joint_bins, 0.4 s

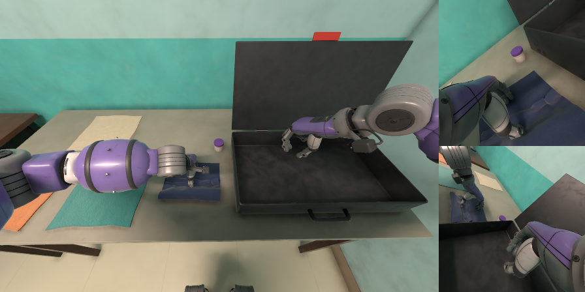R joints 103 78 -82 125 80 -51 8, 442 -225 178, 0 0 -100, 77 64 0, 22, tips 15 28 124, 24 65 126, 6 65 125, -10 40 66. L joints 88 43 -94 118 33 -75 84, 443 101 20, -14 0 -99, -99 0 14, 59, tips 15 -11 124, 21 -87 125, 4 -83 125, -13 -84 121. Torso joints 439. Base. Head 0 49. Camera 161 0 520, 66 0 -75, 0 -100 0

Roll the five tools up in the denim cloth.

128 128 128 128 128 128 128 59 128 128 128 128 128 128 128 128 128 128 128 128 129 129 129 130 134 126 127 184 128 129 128 128 132 129 128 128 129 128 128 128 128 128 128 128 128 128
